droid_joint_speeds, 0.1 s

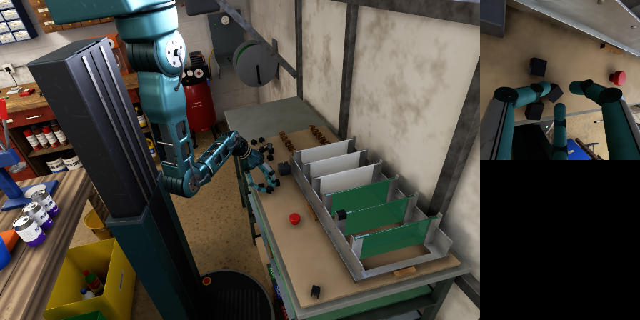R joints -63 -14 106 -18 -60 152, 299 182 48, 47 -34 -82, -17 -94 29, 33, tips 0 -25 152, 21 12 153, -22 13 153. Torso joints 829. Base. Camera 307 -666 766, -10 82 -57, 99 3 -14

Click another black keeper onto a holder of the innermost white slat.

[0.00, 0.01, -0.11, -0.02, 0.09, 0.03, 0.81, 0.000, 0.030, 0.000, -0.022, -0.018, 0.008, 0.027, -0.023, 0.000, 0.000, 0.000, 0.000, 0.00]
